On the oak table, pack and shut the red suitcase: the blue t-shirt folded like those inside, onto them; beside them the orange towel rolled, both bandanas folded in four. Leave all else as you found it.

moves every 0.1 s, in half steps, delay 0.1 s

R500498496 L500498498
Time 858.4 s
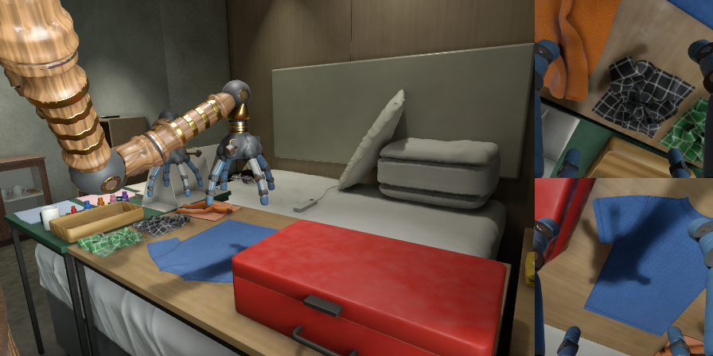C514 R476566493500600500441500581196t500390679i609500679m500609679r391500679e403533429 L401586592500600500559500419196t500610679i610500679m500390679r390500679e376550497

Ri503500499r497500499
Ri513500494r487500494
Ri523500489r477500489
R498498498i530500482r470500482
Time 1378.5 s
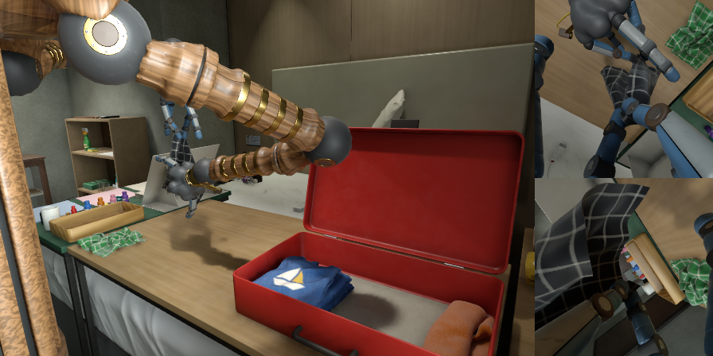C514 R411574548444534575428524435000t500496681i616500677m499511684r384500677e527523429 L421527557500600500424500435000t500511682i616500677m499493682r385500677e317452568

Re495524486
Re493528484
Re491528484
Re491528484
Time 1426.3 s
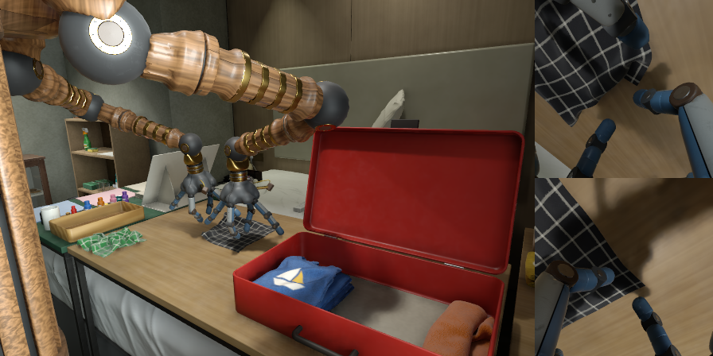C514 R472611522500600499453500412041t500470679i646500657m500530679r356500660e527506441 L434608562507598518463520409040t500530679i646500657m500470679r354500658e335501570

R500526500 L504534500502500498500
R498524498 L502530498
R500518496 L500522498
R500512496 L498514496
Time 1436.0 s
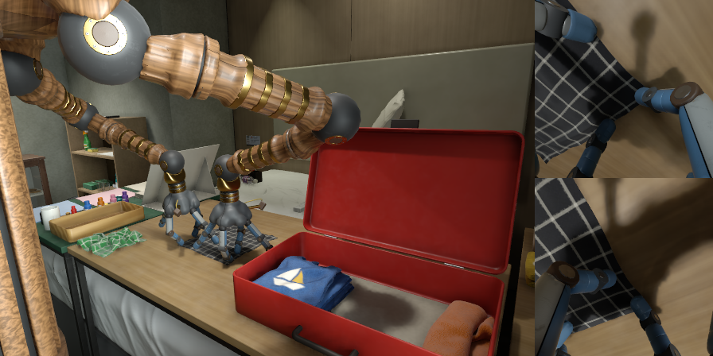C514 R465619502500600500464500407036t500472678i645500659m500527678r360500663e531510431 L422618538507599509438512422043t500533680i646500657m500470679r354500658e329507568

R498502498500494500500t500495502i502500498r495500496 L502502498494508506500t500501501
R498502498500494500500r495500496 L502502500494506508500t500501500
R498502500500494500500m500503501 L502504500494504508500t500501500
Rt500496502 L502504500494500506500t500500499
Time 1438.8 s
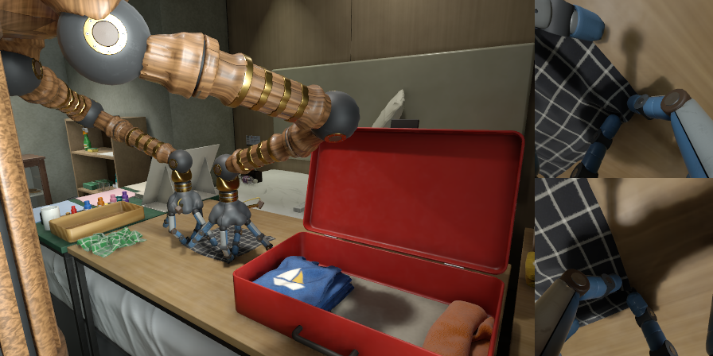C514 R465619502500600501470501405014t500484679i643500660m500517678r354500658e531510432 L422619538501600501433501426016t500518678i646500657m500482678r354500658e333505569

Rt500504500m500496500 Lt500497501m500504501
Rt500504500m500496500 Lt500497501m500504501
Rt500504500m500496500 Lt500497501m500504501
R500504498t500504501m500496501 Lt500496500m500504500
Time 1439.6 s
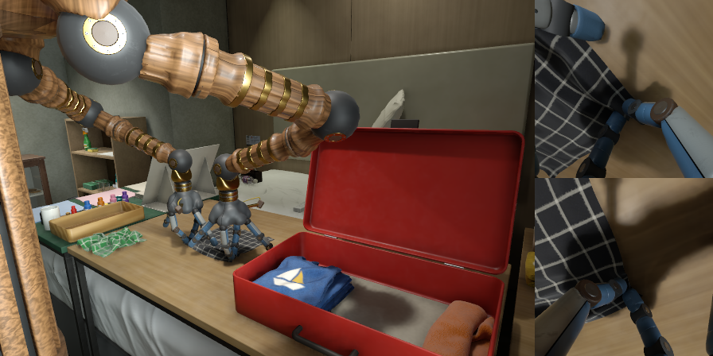C514 R465619502500600501470501405000t500492680i643500660m500511679r355500658e531509432 L422619538501600501433501426000t500511680i646500657m500492680r354500658e333505569

Rt500518489i493500505m500475484r507500506 L498506496t500485492i493500506m500519488r507500506
Ri493500506r508500506 L498504498t500482490i493500506m501525484r508500506
Ri496500503r508500506 Li492500506r508500506
R500502498i498500501m500476485r508500506 Li492500506r508500506
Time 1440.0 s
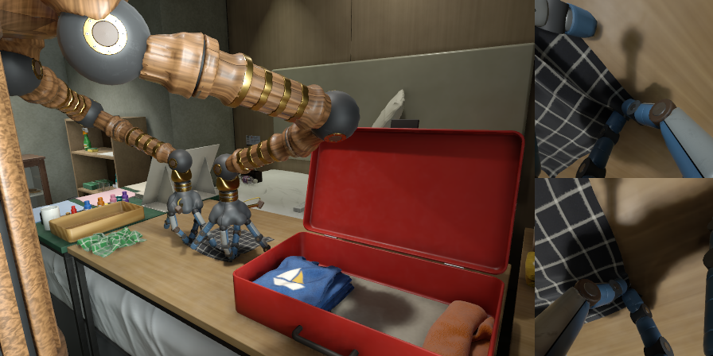C514 R465619502500600501470501405000t500492679i632500669m500511679r364500666e531509432 L422619538501600501433501426000t500510680i639500664m499491680r363500664e333505569

Ri497500502r508500505 Li492500506r508500505
Ri496500503r508500505 Lt500483489i492500505r508500505
Ri495500503r506500504 Li492500505r508500505
Ri498500501r507500504 Li492500505r508500505
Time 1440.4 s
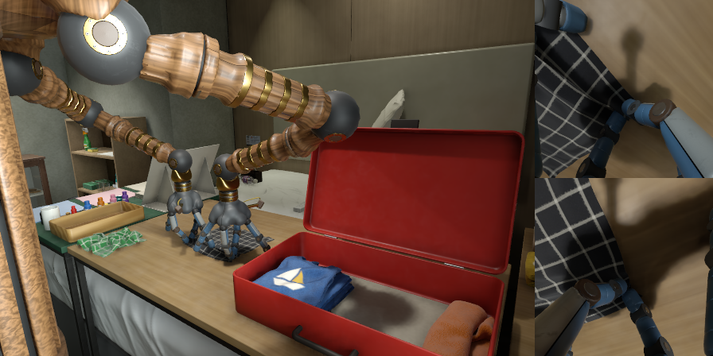C514 R465619502500600500470500405000t500492679i628500672m500511679r374500672e531509431 L422619538501600501433501426000t500510680i628500671m500491680r372500671e333505569

R500504498r504500502 Li492500505r508500505
Ri498500501 Li494500503r509500504
Ri496500502r502500501 Li497500501r507500503
R500502498r503500501 Li498500500
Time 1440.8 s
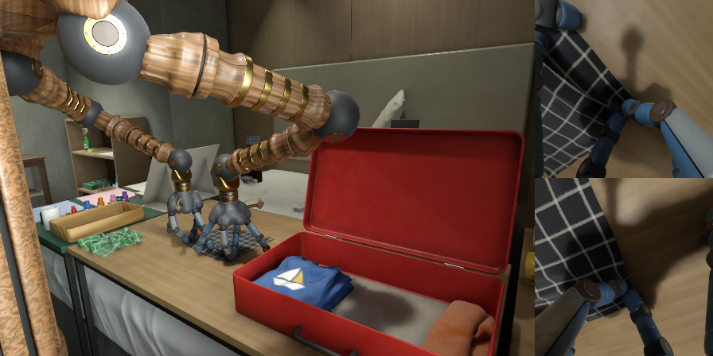C514 R465619502500600501470501405000t500492679i625500673m500511679r378500675e531509431 L422619538501600501433501426000t500510679i620500675m500491680r383500676e333505569

Ri496500502 Li497500501
Ri496500502r503500501 Li496500502
R500504498r504500501
Ri497500501
hold
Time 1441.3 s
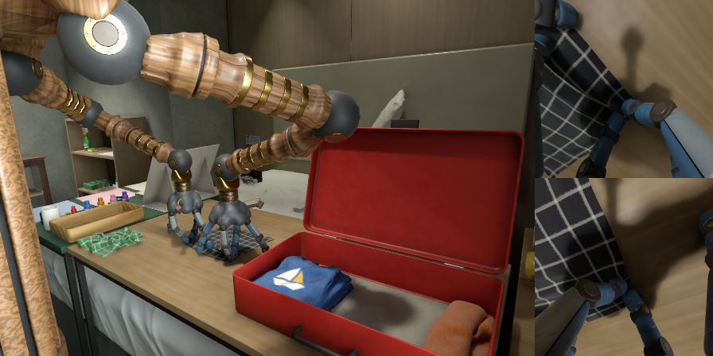C514 R465619502500600501470501405000t500492679i617500676m500511679r385500677e531509431 L422619538501600501433501426000t500510679i616500677m500491680r384500677e333505569

R500502498i497500501
Ri497500501
hold
R500504498
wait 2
R500496498 L498496498500498502500
R500488498 L498488496
R498474498 L498474496
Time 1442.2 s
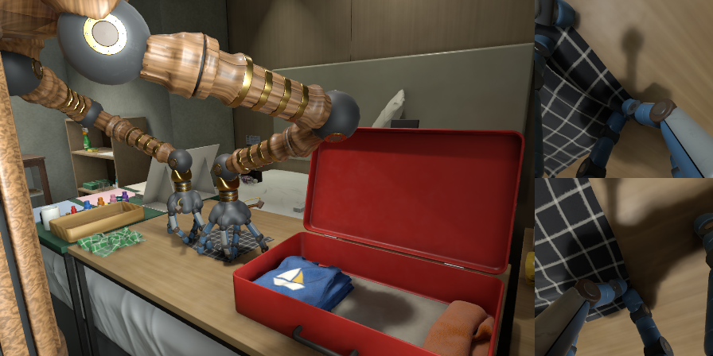C514 R465619502500600500470500405000t500492679i616500677m500511679r385500677e532509431 L422618538500600501433500425000t500510680i616500677m499492680r384500677e333505569

R498462496498502500500 L496462496500498500500
R498454496 L496454496
R498450496 L496450494498498502500e498468508
R496450494 L494450492498498502500
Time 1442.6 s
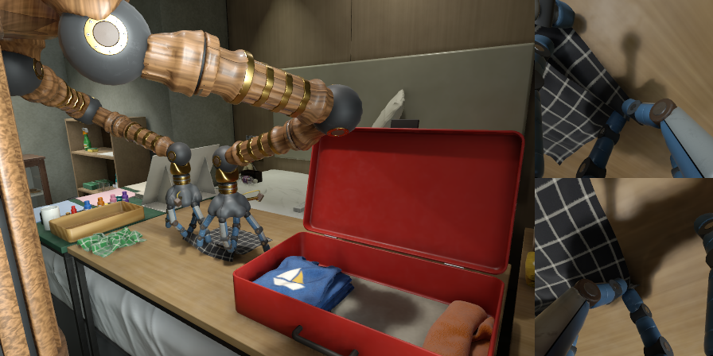C514 R465610502500600500469500405000t500492679i616500677m500511679r385500677e533504431 L421610537500600500434500425000t500510680i616500677m500492680r384500677e331499570

R496452492 L494450492
R494452490 L492452490
R494450490 L490452490
R491450488 L491452488e496470504
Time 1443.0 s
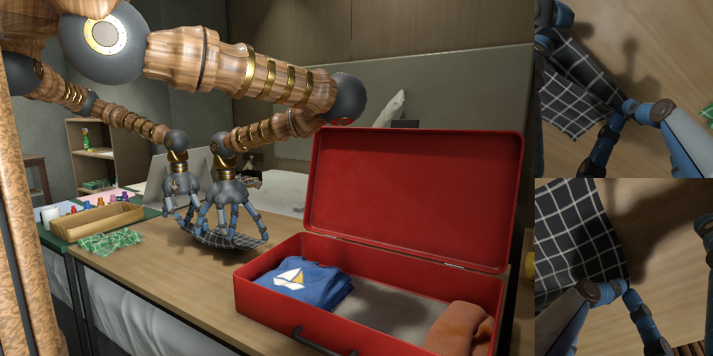C514 R464599500500600500469500405000t500492679i616500677m500511679r385500677e535498430 L420599535500600500435500424000t500510680i616500677m500492680r384500677e328493571

R491452486 L491452488e498468504
R491454486 L491452488e496468504
R489454483e504472502 L491454486
R489452485 L491452486
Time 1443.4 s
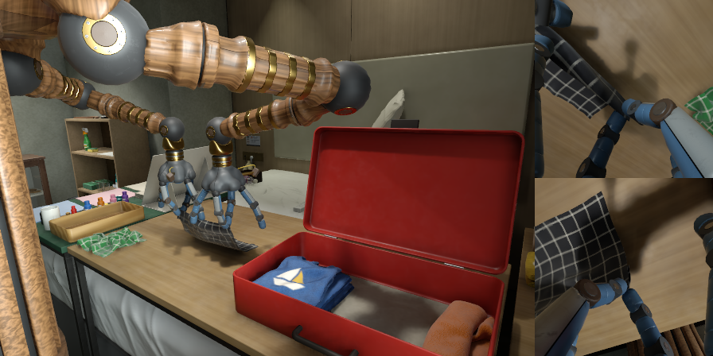C514 R462589497500600500469500405000t500492679i616500677m500511679r385500677e537492430 L417589533500600500435500424000t500510680i616500677m500492680r384500677e326486572

R491452486 L489452485
R491454484 L489454485
R489454483 L489454483
R487454481 L489454483
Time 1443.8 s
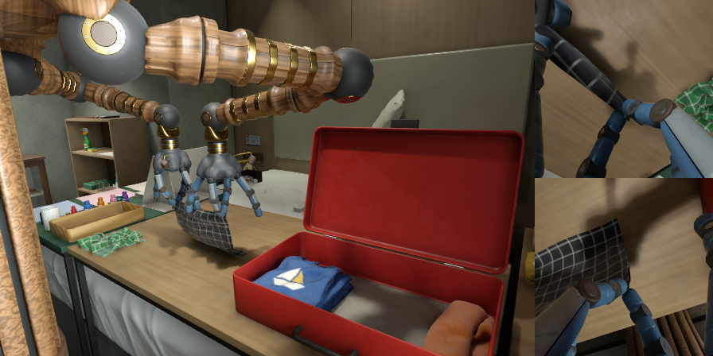C514 R459578495500600500469500405000t500492679i616500677m500511679r385500677e538487429 L415578530500600500435500424000t500510680i616500677m500492680r384500677e324480572

R487454481 L487454483
R487456481e500488500 L487454479e494470500
R487456481e502472502 L487456479e496468502
R487460481 L487460481
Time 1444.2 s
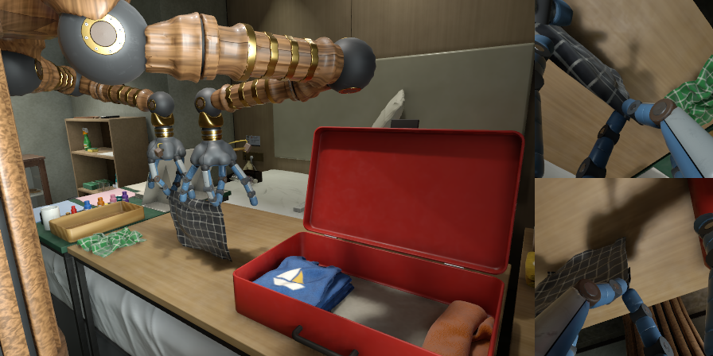C514 R456568491500600500469500405000t500492679i616500677m500511679r385500677e538482429 L412568527500600500435500424000t500510680i616500677m499492680r384500677e321473571

R487464483 L489464483
R491474488 L491474488
R494482492 L494482490
R496492494
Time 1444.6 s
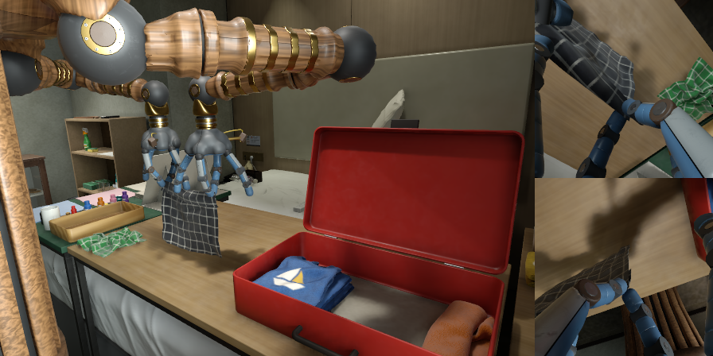C514 R454562488500600500469500405000t500492679i616500677m500511679r385500677e538478429 L410562524500600500435500424000t500510680i616500677m499492680r384500677e320470571

L500496496
R500498496
hold
hold
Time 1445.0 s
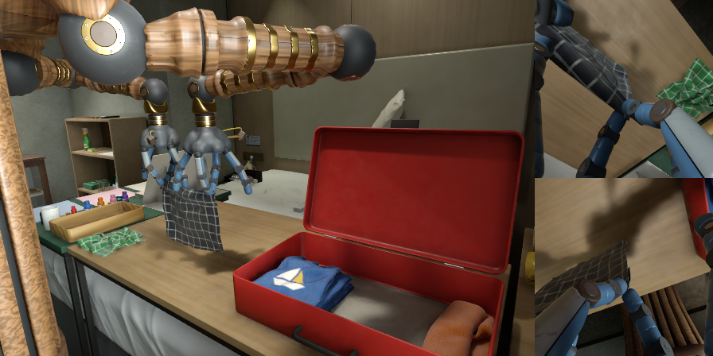C514 R454561488500600499469500405000t500492679i616500677m500511679r385500677e538478429 L410561524499600500435499424000t500510680i616500677m499492680r384500677e320470571

hold
R500500498
hold
hold
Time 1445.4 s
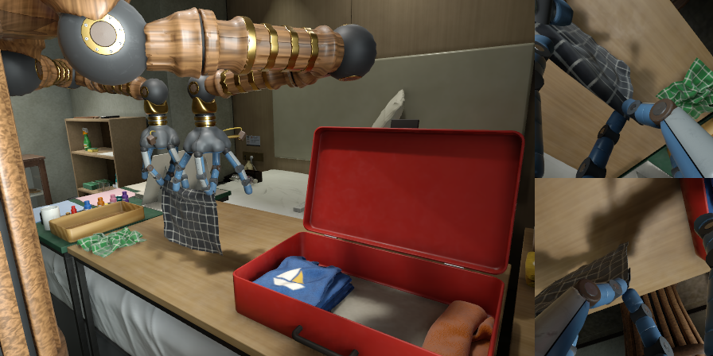C514 R454561488500600499469499405000t500492679i616500677m500511679r385500677e538478429 L410561524499600500435499424000t500510680i616500677m499492680r384500677e320470571

hold
hold
hold
hold
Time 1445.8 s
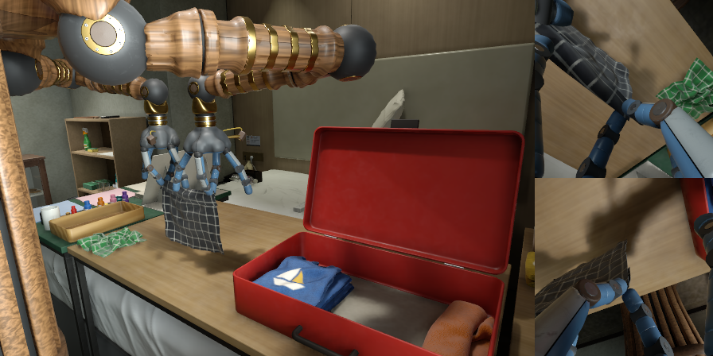C514 R454561488500600499469499405000t500492679i616500677m500511679r385500677e538478429 L410561524499600500435499424000t500510680i616500677m499492680r384500677e320470571

hold
hold
hold
hold
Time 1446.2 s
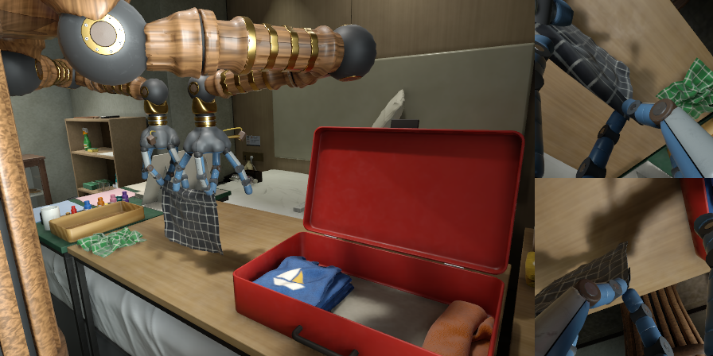C514 R454561488500600499469499405000t500492679i616500677m500511679r385500677e538478429 L410561524499600500435499424000t500510680i616500677m499492680r384500677e320470571

hold
hold
hold
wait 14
R502502500 L502502500
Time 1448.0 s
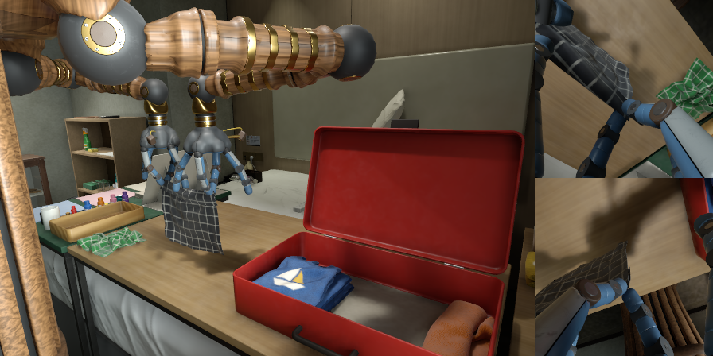C514 R454561488500600499469499405000t500492679i616500677m500511679r385500677e538478429 L410561524499600500435499424000t500510680i616500677m499492680r384500677e320470571

R506506504 L506506504
R512512511 L512512511
R515516515 L515516515
R519520519502502500500 L519520519502500498500
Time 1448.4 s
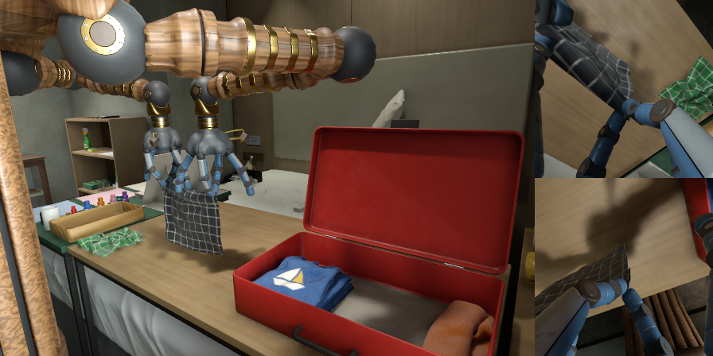C514 R456564491500600499469499405000t500492679i616500677m500511679r385500677e538479429 L412564526499600499435499424000t500510680i616500677m499492680r384500677e321472571

R521520521 L521520521
R521520523 L521518523
R521518525e498504504 L521516525e516508503
R523516525 L523516527e516508505
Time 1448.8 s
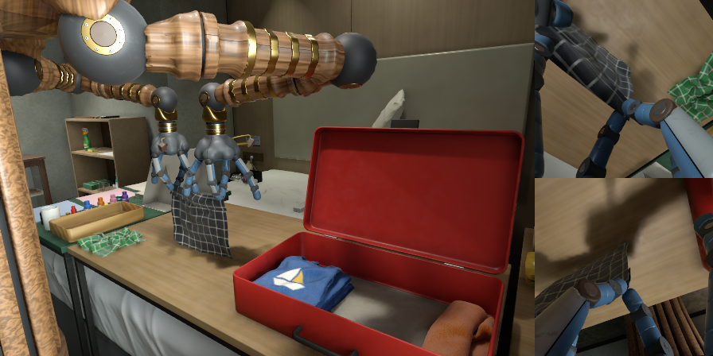C514 R461568497500600500469500405000t500492679i616500677m500511679r385500677e538482429 L417568532500600500435500424000t500510680i616500677m500491680r384500677e324474572

R525512525 L523514527e516508505
R523512527 L523512525e516506505
R523512527 L525510525
R525510527 L525508527
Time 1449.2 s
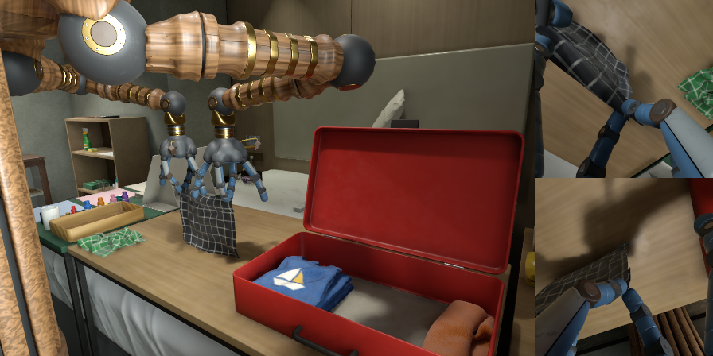C514 R466572503500600500469500405000t500492679i616500677m500511679r385500677e538483430 L422571539500600500435500424000t500510680i616500677m499491680r384500677e327476572

R525510527 L525510527
R525510525 L523510525
R523512525 L523512525
R523514525 L523512527
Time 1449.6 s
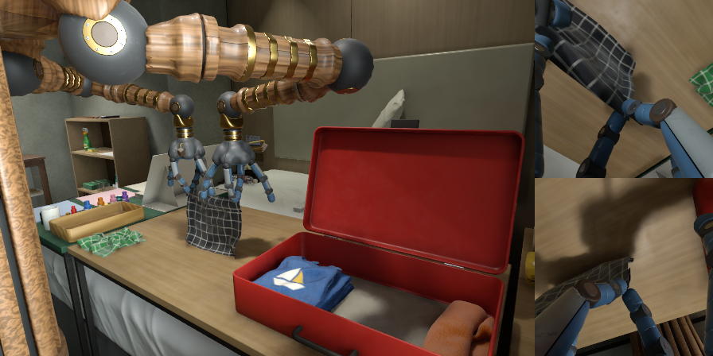C514 R472574509500600500469500405000t500492679i616500677m500511679r385500677e537485431 L427574545500600500435500424000t500510680i616500677m500491680r384500677e330478573

R523516525 L523514525
R521516525 L523518523e520510503
R521520523e493506512 L521520523e524512501
R521522523 L519520523e520514501
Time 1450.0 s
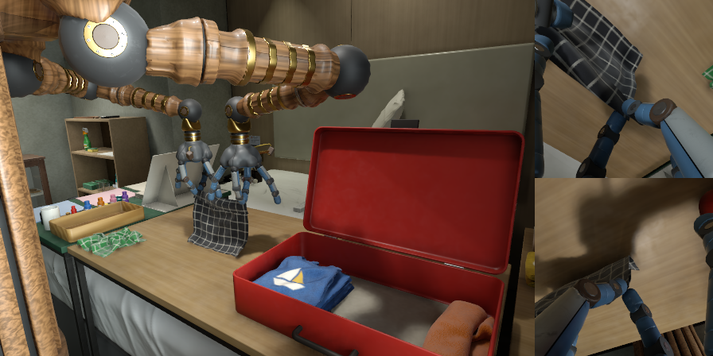C514 R476579515500600500469499405000t500492679i616500677m500511679r385500677e536487433 L432578551500600500435500424000t500510680i616500677m500491680r384500677e334481573

R519522523 L519522521e518516501
R517526519 L519526521e518520501
R519524519 L519524521
R519526519 L519526519
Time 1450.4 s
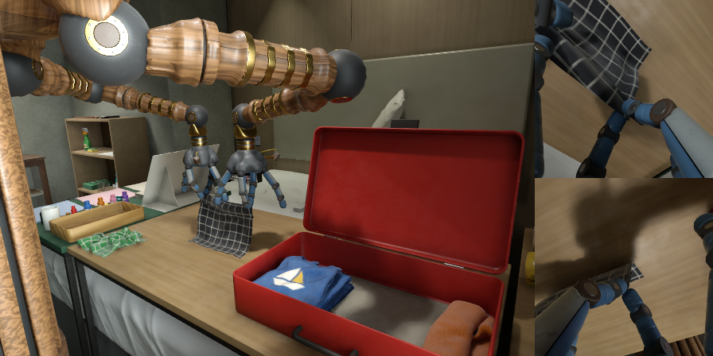C514 R481584521500600500469500405000t500492679i616500677m500511679r385500677e535490435 L437584557500600500435500424000t500510680i616500677m500491680r384500677e338484573

R519524521 L519524519
R519524521 L517524521
R519524521 L517524521
R517526519 L519524521
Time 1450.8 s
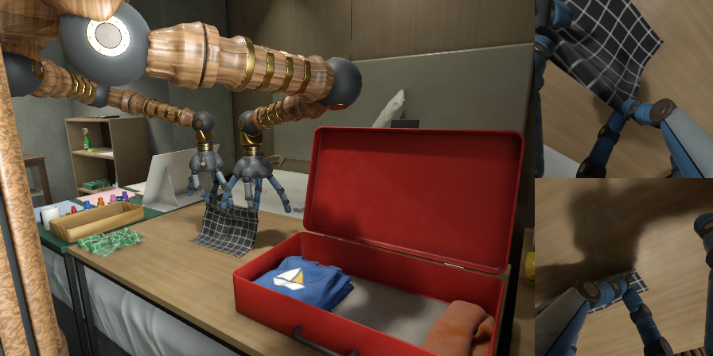C514 R485590526500600500469500405000t500492679i616500677m500511679r385500677e533493437 L441590562500600500435500424000t500510680i616500677m500491680r384500677e342488573

R517526519 L519524521e526516497
R519524521 L519524519e526516497
R519524521 L519524519e524518497
R517524517 L517522519e522518497
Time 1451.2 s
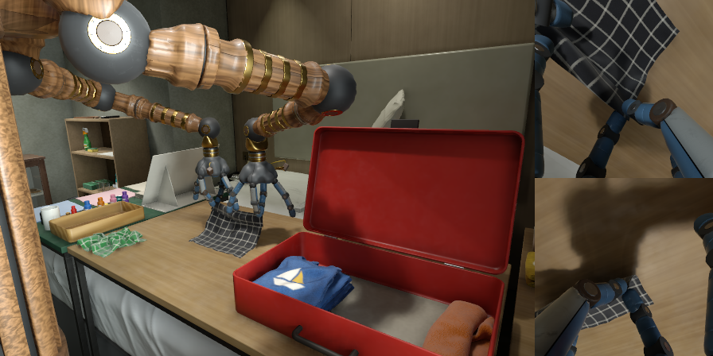C514 R489596531500600500469500405000t500492679i616500677m500511679r385500677e531497440 L445596567500600500435500424000t500510680i616500677m500491680r384500677e346492572

R515518517 L513518517e520514497
R511512513 L510514510
R506508506 L508508506
L504502502
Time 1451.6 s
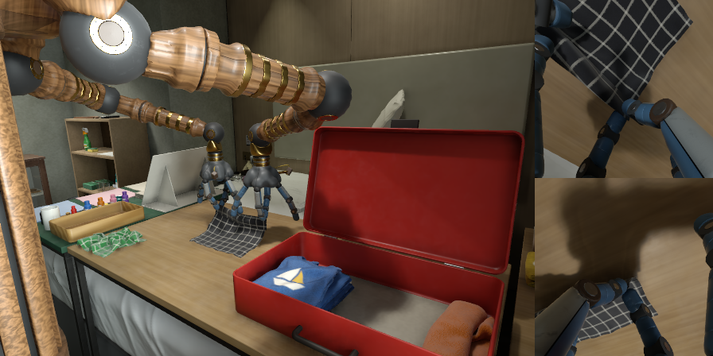C514 R492600534500600500469500405000t500492679i616500677m500511679r385500677e529499441 L448600570500600500435500424000t500510680i616500677m500491680r384500677e349494572

R500500498
hold
hold
hold
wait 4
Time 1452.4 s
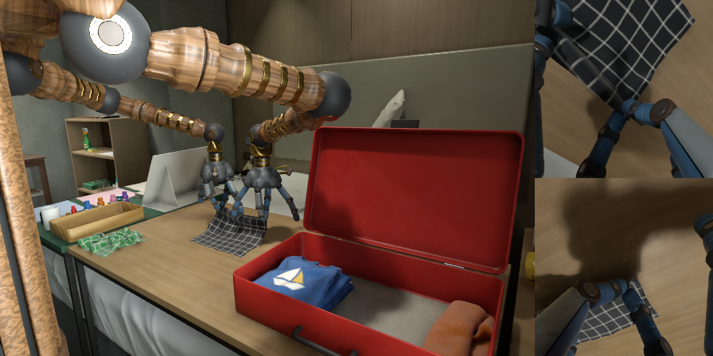C514 R492600534500600500469500405000t500492679i616500677m500511679r385500677e529499441 L448600570500600500435500424000t500510680i616500677m500491680r384500677e349494572

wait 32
R498498494 L496500494500502500500
R494500490 L494500490
R491502486 L491502486
R487502481 L487502481
R485504479 L485504477
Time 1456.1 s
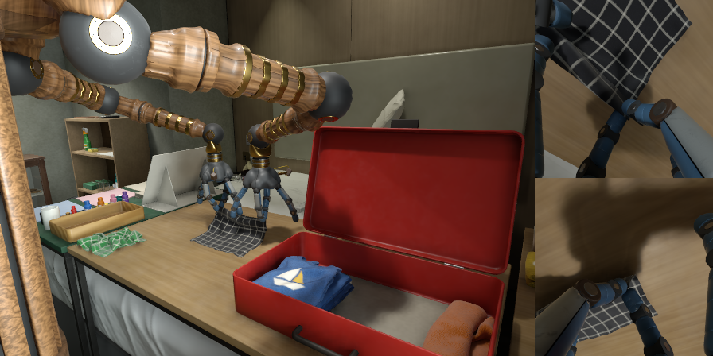C514 R490600533500600500469500405000t500492679i616500677m500511679r385500677e530499440 L446600568500600500434500425000t500510680i616500677m500491680r384500677e347494572

R483504477500498500500e502500498 L483504475
R483506475 L483506477e494504500
R483506475 L483506477e494502500
R483506477 L483506477e492502500
